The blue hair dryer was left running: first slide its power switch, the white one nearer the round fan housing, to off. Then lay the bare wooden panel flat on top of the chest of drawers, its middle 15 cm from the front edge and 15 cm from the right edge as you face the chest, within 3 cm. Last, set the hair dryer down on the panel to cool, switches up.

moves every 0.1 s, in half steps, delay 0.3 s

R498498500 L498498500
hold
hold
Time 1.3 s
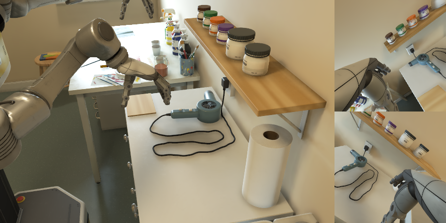C533 R482614448500600500598500519104t509490633i525612635m507613635r489613631e412586368 L466590582500600500402500481104t509510633i525388635m507387635r489387631e385575638

hold
L496498501
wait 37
Ri499500500m500496500
Ri497500500m499475496r499483501
Ri494500500m499446477r499454491
Ri493500499m500444458r500435460
Rm501467455r501452443
Rm501488473r502480454
Rr501498479
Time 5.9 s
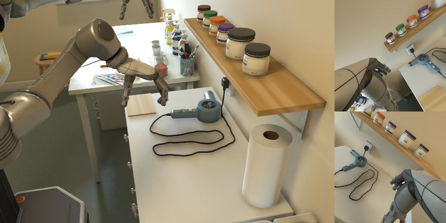C533 R482614448500600500598500519091t509490633i522612635m506582629r488591631e412586368 L466590582500600500402500481104t509510633i525388635m507387635r489387631e385575638

Rm500498494
Rr500500498
R498500502t501504501i500493502r500500499
R501506516496492499500t501507501i499489502m500500499
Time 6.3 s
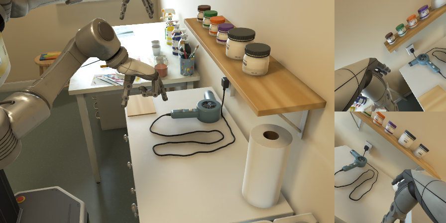C533 R482614448500600500598500519074t509490633i517612634m506547585r489543573e412586368 L466590582500600500402500481104t509510633i525388635m507387635r489387631e385575638

R508514531493484497500t501509500i499487501
R515524548489478498500t502510500i500489500
R518532562485472497500t501510500i500490500
R519534568485468495500t501510500i500490500
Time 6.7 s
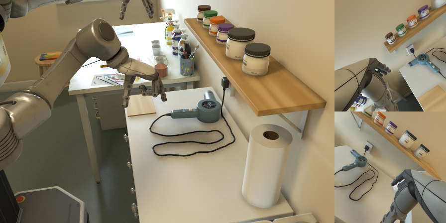C533 R482614449500600499598500521066t509494634i516606636m506547581r489543572e413587369 L466590582500600500402500481104t509510633i525388635m507387635r489387631e385575638

R519534568485466495500t502510500i500490500
R519534568485466497500t502510500i500497500
R518534566485468497500t500503500i500496500
R520534565485468495500t500503500
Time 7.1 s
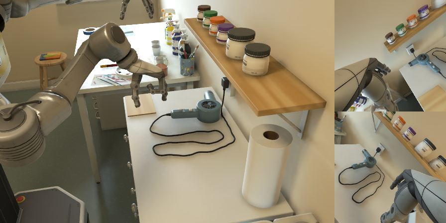C533 R487621461504599489592501540047t511507634i516591636m506547581r489543572e422592378 L466590582500600500402500481104t509510633i525388635m507387635r489387631e385575638

R521534567485468495500
R518536566485468497500
R518536566487466496500t500502500
R518534566487466494500t500499500i500498500
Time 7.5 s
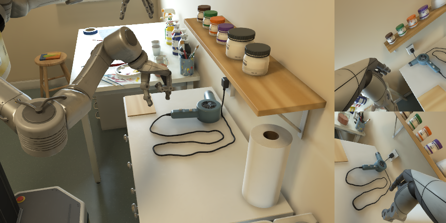C533 R492629475510597479579505562036t513514634i516585636m506547580r489543572e430596391 L466590582500600500402500481104t509510633i525388635m507387635r489387631e385575638

R518534566485468495500t500508499i501490498m500500498r500500498
R518536564485468495500t500499500i500500499m500501500r500501500
R520536565485466497500t500502500i500499500
R520536563487466496500t500498500i500505501m500500501r500500501
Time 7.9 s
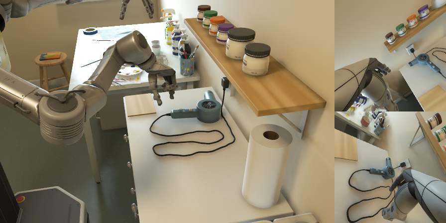C533 R497637489519594471561512578033t513516634i516584636m506547580r489543572e437598404 L466590582500600500402500481104t509510633i525388635m507387635r489387631e385575638

R518534564487468494500
R518534564485468495500i500502500
R518534562485468497500
R518536564487466496500
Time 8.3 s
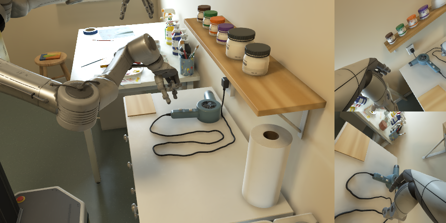C533 R502645504529589466540521589031t513518634i517582635m507547580r489544572e442599418 L466590582500600500402500481104t509510633i525388635m507387635r489387631e385575638

R520536563487466496500
R520534561485468495500
R517532558485468495500
R513528548489474496500
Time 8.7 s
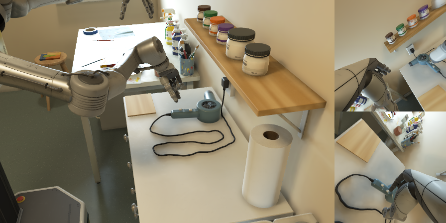C533 R507654518540584464518531593032t513518634i517583635m507547580r489543572e445599434 L466590582500600500402500481104t509510633i525388635m507387635r489387631e385575638

R510518533493482497500
R503510514498490498500e499494529
R498500502e500496510
hold
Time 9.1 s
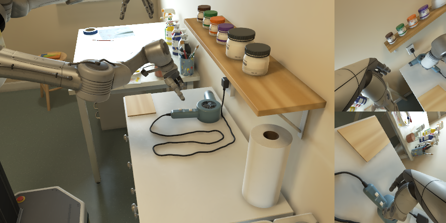C533 R512661531551579465498541591032t513518634i517583635m507547580r489543572e445598451 L466590583500600500402500481104t509510633i525388635m507387635r489387631e385575638

hold
hold
hold
R497498496
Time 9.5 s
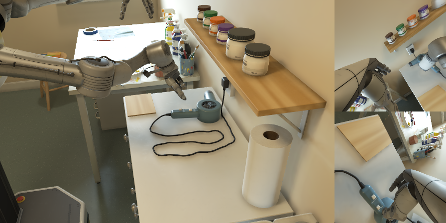C533 R512662534553578467494542590032t513518634i517583635m507547580r489543572e445597454 L466590582500600500402500481104t509510633i525388635m507387635r489387631e385575638

R497496494
hold
hold
hold
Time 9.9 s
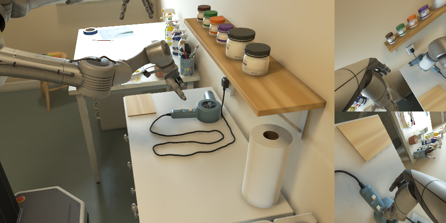C533 R512662534553578467494542590032t513518634i517583635m507547580r489543572e445598454 L466590583500600500402500481104t509510633i525388635m507387635r489387631e385575638

R498500498
R501506494
R506512491
R514520487
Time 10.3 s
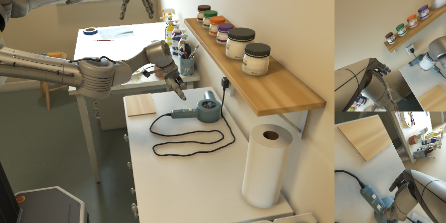C533 R512662533553578467494542590032t513518634i517583635m507547580r489543572e445597453 L466590582500600500402500481104t509510633i525388635m507387635r489387631e385575638

R517528485
R519530482
R517530483
R514524485
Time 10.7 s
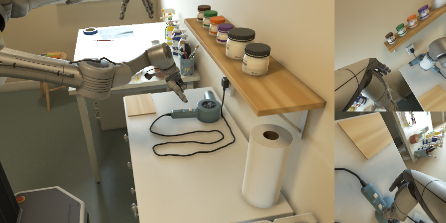C533 R514665532552578466495542590032t513518634i517583635m507547580r489543572e445599454 L466590582500600500402500481104t509510633i525388635m507387635r489387631e385575638

R508516490
R503506493
hold
hold
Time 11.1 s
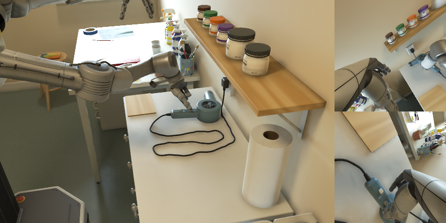C533 R518672529552578466494542590032t513518634i517583635m507547580r489543572e444602456 L466590582500600500402500481104t509510633i525388635m507387635r489387631e385575638

Rt500501500i499499500
Rt501505500i500495500
Rt501508500i500492500
Rt502510500i500490500
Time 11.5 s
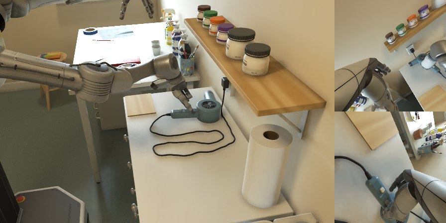C533 R519673528552578467494542590032t513518634i517583635m507547580r489543572e443602456 L466590582500600500402500481104t509510633i525388635m507387635r489387631e385575638

Rt502509500i500489500
Rt502509501i500495500
Rt500498500i500499500
Rt500506498i501492498m500500499r500500499
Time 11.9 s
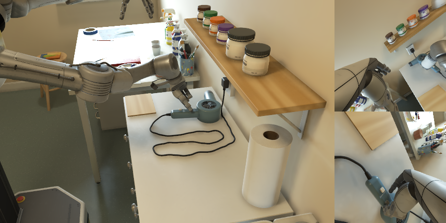C533 R519673528553578467494542590019t515526634i516574635m507547580r489543572e443602456 L466590583500600500402500481104t509510633i525388635m507387635r489387631e385575638

Rt501514496i503483495m500500496r500500497
Rt501522493i503478492
Rt502521494i503480493m500500497r500500497
Rt502522494i503480494m500500497r500500497
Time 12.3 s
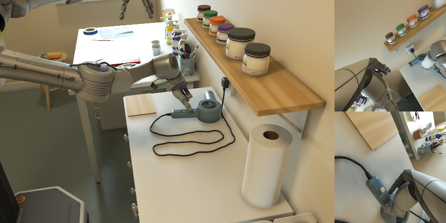C533 R519673528553578467495542590017t515527634i516572636m507547580r489543571e443602456 L466590582500600500402500481104t509510633i525388635m507387635r489387631e385575638

Rt501518495m500500497r500500497
Rt501518494i502483494m500500497r500500497
Rt501518494m500500497r500501497
Rt501519494m500500497r500501497
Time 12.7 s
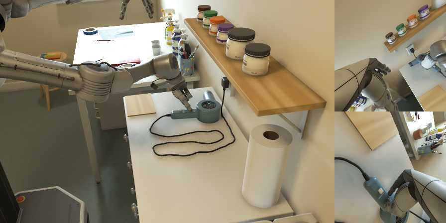C533 R519673528553578467495542590008t516532633i518566634m507547575r489544567e443602456 L466590583500600500402500481104t509510633i525388635m507387635r489387631e385575638

Rt500510497i501491497m500500499r500500499
Rt500500501i501500500m500500502r500499502
Rt500499500i500501500
hold
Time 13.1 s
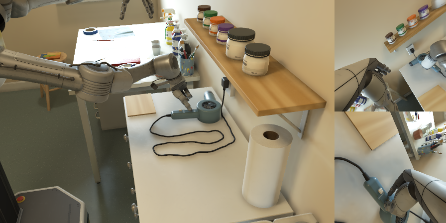C533 R519673528553578467495542590008t516532633i517565634m507547571r489544563e443602456 L466590582500600500402500481104t509510633i525388635m507387635r489387631e385575638

Rt500500499i500501500
Ri500501500
Rt500498500i501503500
Ri500503500
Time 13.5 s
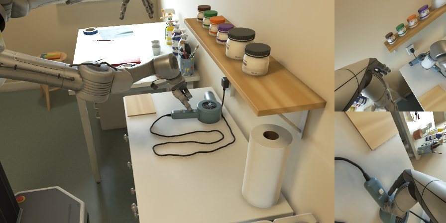C533 R519673528553578467494542590012t515530634i517567635m507547573r489543565e443602456 L466590582500600500402500481104t509510633i525388635m507387635r489387631e385575638

Ri500502500
Ri499503500m500500502r500500502
R500490498t499496500i499506500m500499503r500500504
R500476498t499493501i499509501m500499504r500500504
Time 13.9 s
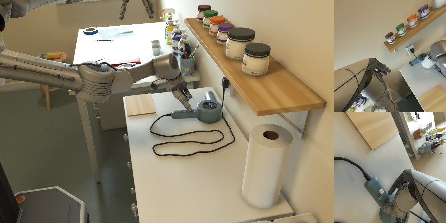C533 R519673528552578467494542590015t515528633i517570635m507547573r489543565e443602456 L466590582500600500402500481104t509510633i525388635m507387635r489387631e385575638

R492462500500502500500t498490501i499511501m500499503r500500503
R483454505502504502500t498489500i500512500m500500502r500500502
R476458511507512503500t498489500i500512500m500501503 L497498496
R472470513513524504500t498489500i500511500r500500501
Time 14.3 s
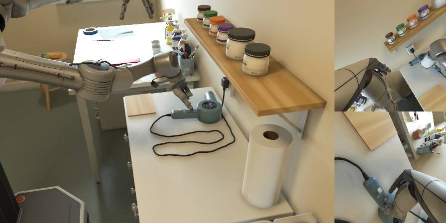C533 R519670529553578466495542590024t514523634i516578635m507546577r489543569e444601456 L466590583500600500402500481104t509510633i525388635m507387635r489387631e385575638

R468478516515532503500t498489500i500511500
R461478520517534503500t498489500i500510500
R457476522517534505500t498489499i500511500e498506498
R455476523517534505500t498489500i500510500e496508503
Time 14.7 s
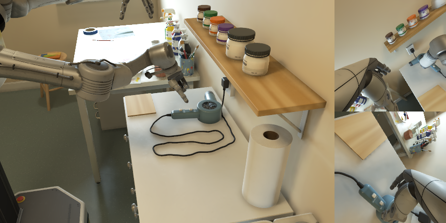C533 R514662531546582466506536593045t512509634i516593636m507547580r489543571e445599452 L466590582500600500402500481104t509510633i525388635m507387635r489387631e385575638

R456478525517532503500t498490499i500510499
R455482523517532503500
R455486523517534505500
R455490523517534505500
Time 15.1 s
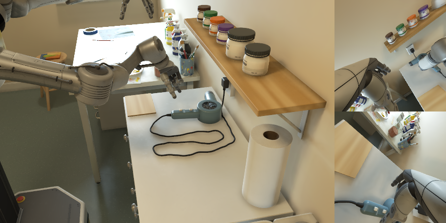C533 R505658537535587466529525593068t509494634i516608635m507547580r489543571e444601451 L466590582500600500402500481104t509510633i525388635m507387635r489387631e385575638

R455494523515534503500
R455498523515532503500
R457504520517532505500
R457508520517534505500
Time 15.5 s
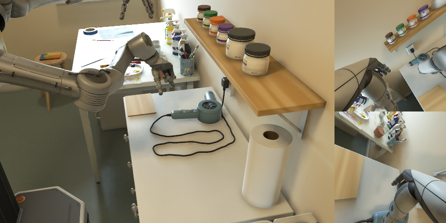C533 R495656542524592470551514585073t509490633i516610635m507547580r489543571e442607452 L466590582500600500402500481104t509510633i525388635m507387635r489387631e385575638

R457514520517534503500
R457518520517532503500
R459522520517534503500
R457526520515534503500e472538526
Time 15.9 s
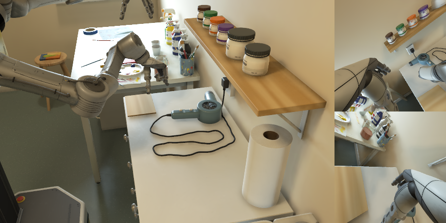C533 R485657548514596477571506570073t509490633i516610635m507547580r489543571e438614455 L466590582500600500402500481104t509510633i525388635m507387635r489387631e385575638

R455530521515532505500e470538524
R455530521517532505500e466540525
R455530521517534503500
R455530521517534503500
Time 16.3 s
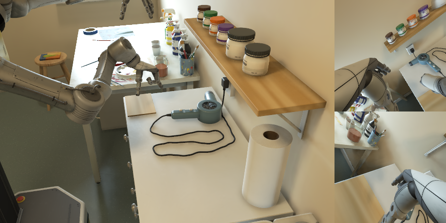C533 R476663553506599487586501551073t509490633i516610635m507547580r489543571e432624460 L466590582500600500402500481104t509510633i525388635m507387635r489387631e385575638

R461528518515530503500
R470522512511522502500
R481512506506514501500
R490504502
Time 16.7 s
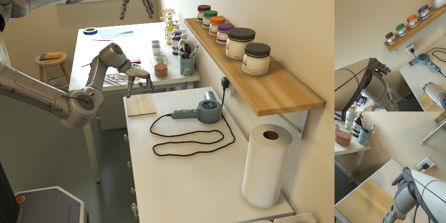C533 R466670558501600499596499527073t509490633i516610635m507547580r489543571e423633465 L466590582500600500402500481104t509510633i525388635m507387635r489387631e385575638

hold
hold
Rt500499500i501504499m500500501
Rt499492497i502512495m499505513r500500506
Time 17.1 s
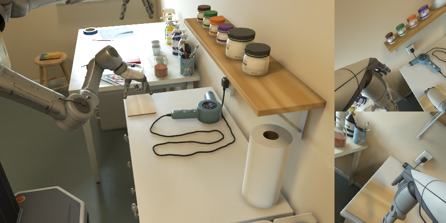C533 R463672560500600503598499519073t509490633i516610635m507547580r489543571e419637467 L466590582500600500402500481104t509510633i525388635m507387635r489387631e385575638

Rt498482491i505525486m498531536r498510528
Rt497476485i507524483m498567537r497548548
Rt498480486i506518484m501584516r496588533
Rt499488490i504510489m502563496r499580510
Rr503551488
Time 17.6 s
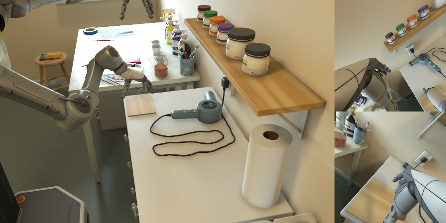C533 R463672560500600503598499519103t507477627i520629626m505564609r489547591e419637467 L466590582500600500402500481104t509510633i525388635m507387635r489387631e385575638

Rm500511495r503519490
Rm500504498r503509494
R500502498t500502501i500495504m500497503r501497504
R502512498t501506504i500492508m500492508r500491509
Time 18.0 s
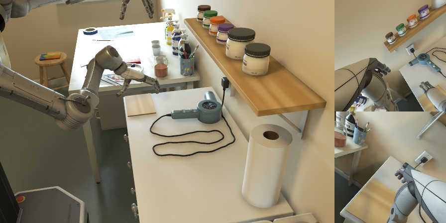C533 R463672560500600503598499519104t506461615i525643612m506641613r487639611e419637467 L466590582500600500402500481104t509510633i525388635m507387635r489387631e385575638

R502522498t501508508i500489510m500489510r500488511
R502528498t501511509i500489509m500489509r500490509
R500532498t501509507i500494505m500495504r500495504
R500530498t500505503i500495504m500495504r500497502
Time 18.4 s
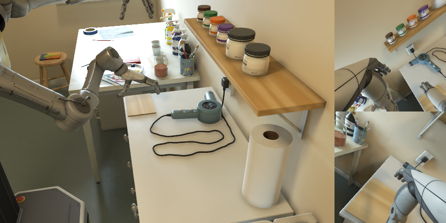C533 R463674560500600503598499519104t506464617i525637618m506637619r488635616e419637467 L466590582500600500402500481104t509510633i525388635m507387635r489387631e385575638

R498524498e498500500
R498518498
R500514498t500501500
R500510498t499499500i500498501m500499500
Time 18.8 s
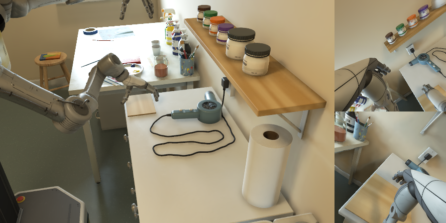C533 R464681560500600503598499519104t507474626i525628625m506628626r489628622e417639467 L466590582500600500402500481104t509510633i525388635m507387635r489387631e385575638

R498504498t500501500i500499500m500500499
R498500498t500501500i500501500m500501500
Ri500501499
Ri500498501m500498501r500497502
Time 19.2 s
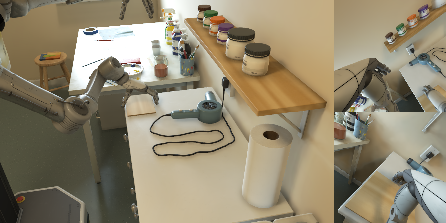C533 R464684560500600503598499519104t507475626i525625627m506626627r489627623e416639467 L466590582500600500402500481104t509510633i525388635m507387635r489387631e385575638

Rt499506503i500494503m500496502r500493505
Rt499507503
Rt499506503
Rt499506502r500498501
Rt499505502
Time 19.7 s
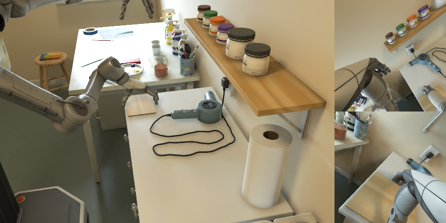C533 R464684560501600503598499519104t507476627i525622628m506626627r489623626e416639467 L466590582500600500402500481104t509510633i525388635m507387635r489387631e385575638

Rt499505501i500499500
R498502498t499504501
R488502502500494502500t499504501
R477502508500488502500t499505502i500499501m500497501
R465502517500480500500t499504501m501496501r500498501
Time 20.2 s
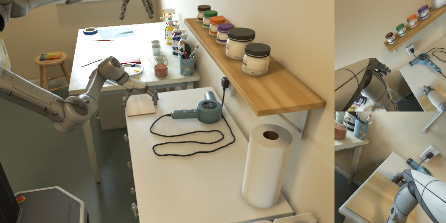C533 R464684560500600503598499519104t507479628i525620629m506625628r489620628e416639467 L466590582500600500402500481104t509510633i525388635m507387635r489387631e385575638

R455502521500472500500t499503501i500497501
R455502523500468502500t499502500r500497501
R465502521500466502500t499503501i500497501r500497501
R475502517500464502500t499504501
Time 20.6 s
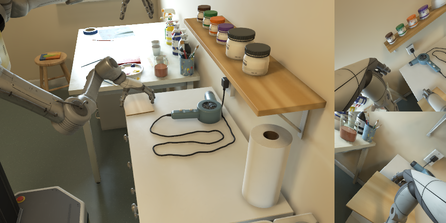C533 R459684563501600503596499530104t508481628i525621629m506624628r488621628e416640467 L466590582500600500402500481104t509510633i525388635m507387635r489387631e385575638

R480502514501464504500t499504501e522484486
R484502513501466504500t499504501
R488502512501466504500t499507502i500495503m501495503
R488502514501464504500t499507502
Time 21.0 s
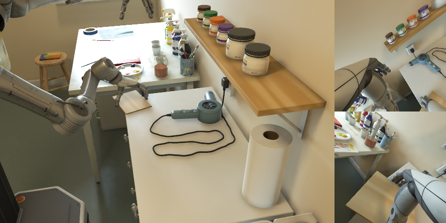C533 R452684567500600503585498552104t508480628i525620629m506624628r488620628e417639465 L466590582500600500402500481104t509510633i525388635m507387635r489387631e385575638

R488502514501464504500t499507502
R488504512501464504500t499507502i500494502r501497501
R490504512499466504500t498507502
R492502510499472504500t498508502m501499501
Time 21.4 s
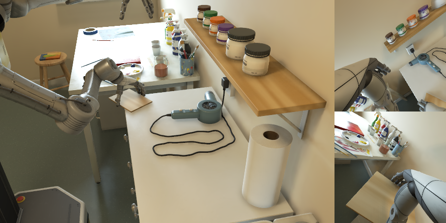C533 R450684571499600504569498572104t508481628i525620631m505622629r488620628e421636462 L466590582500600500402500481104t509510633i525388635m507387635r489387631e385575638

R493502505501480504500t498508502
R496504501501488504500t498508502m500499501r500497501
R498508498t498507502
R498508498t498507502
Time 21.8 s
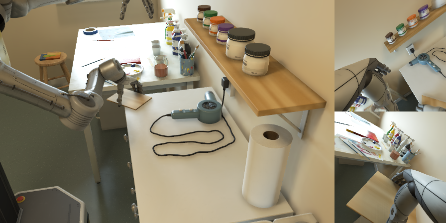C533 R448685574497600503552499586104t508481628i524620630m507621631r489620628e425632462 L466590583500600500402500481104t509510633i525388635m507387635r489387631e385575638

Rt498507502
Rt498508502i501493503m500499500
Rt498508502
Rt498510503i501491503r500496501
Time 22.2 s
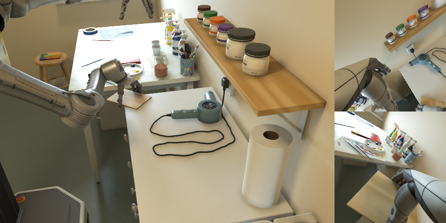C533 R448685574495600503549500587104t508481628i524621630m507621631r489620628e426631462 L466590582500600500402500481104t509510633i525388635m507387635r489387631e385575638

Rt498517504i500487504m500497500r500495501
Rt498520504i500486504m499496500
R497496496t498520504
R497488496500502500500t498520505
R500478498t498519504e511486502
R503466493500504500500t498519504
R510448478500508500500t498520504m500497501
R519436458500512500500t498519504
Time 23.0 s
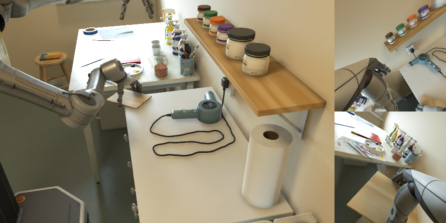C533 R448685574495600503550500587104t508482628i525620630m506621630r489620628e426631462 L466590583500600500402500481104t509510633i525388635m507387635r489387631e385575638

R531446437500514500500t498519504
R540466421500516500500t498519504
R546484412500516500500t498519504
R550492407498516500500t498519504e509492427
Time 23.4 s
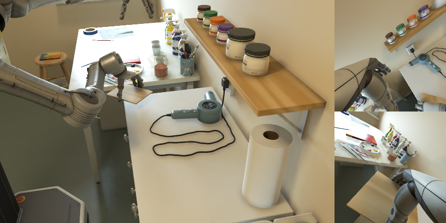C533 R451675569495600503555500584104t508482628i525620630m506621630r489620628e430627458 L466590583500600500402500481104t509510633i525388635m507387635r489387631e385575638

R551496405498514500500t498519504e508488425
R549496405500514500500t498519504r500494502e502490426
R549496405500514500500t498519504e498490427
R549496405500514500500t498520504e495488432
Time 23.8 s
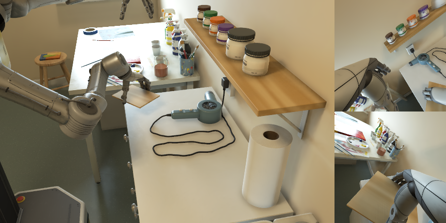C533 R461670551496600504564500577104t508482628i525620630m506621630r489620628e432626442 L466590582500600500402500481104t509510633i525388635m507387635r489387631e385575638

R547496406498514500500t498520504e493486432
R545496404498514500500t498520504m500497500e492484434
R543496402500514500500t498520504e488486435
R543496402500516500500t498519504r500493502e483486434
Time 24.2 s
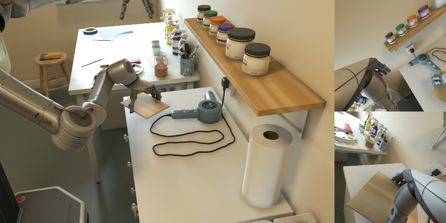C533 R472670531496600505572499569104t508482628i525620630m506621630r489620628e432624425 L466590582500600500402500481104t509510633i525388635m507387635r489387631e385575638

R540500401500516500500t498520504e485484440
R538500401500514500500t498520504
R536500402498516500500t498520504
R534500402498518500500t498520504
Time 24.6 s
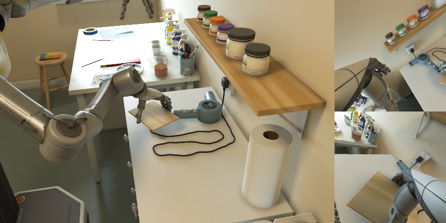C533 R482669510496600505579500561104t508482628i525620630m507621630r489620628e429621410 L466590582500600500402500481104t509510633i525388635m507387635r489387631e385575638

R532500400500518500500t498520504m500498500
R530502399500518498500t498520504
R527502397500516498500t498520504e477480451
R527502397500516500500t498520504e479476455
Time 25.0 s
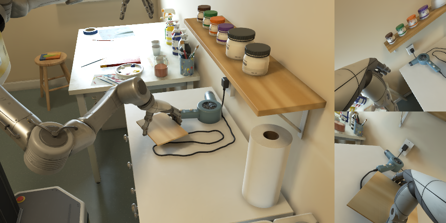C533 R491670489497600505586500551104t508482628i526620630m507621630r489620628e424618397 L466590582500600500402500481104t509510633i525388635m507387635r489387631e385575638

R527504397500518500500t498520504e478480461
R526502399498518500500t498520505m500497501
R523502398498516500500t498520505
R524504400500516498500t498520504i499486504r500492503
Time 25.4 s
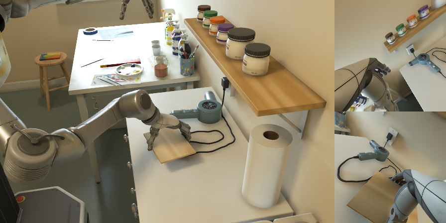C533 R498671466498600506592500540104t508482628i526621630m507621630r489620628e418613385 L466590582500600500402500481104t509510633i525388635m507387635r489387631e385575638

R524504402500518498500t499521504i499487504
R522506410500518500500t499521504
R518520432498512500500t499520504r500491503
R510540457t499520504
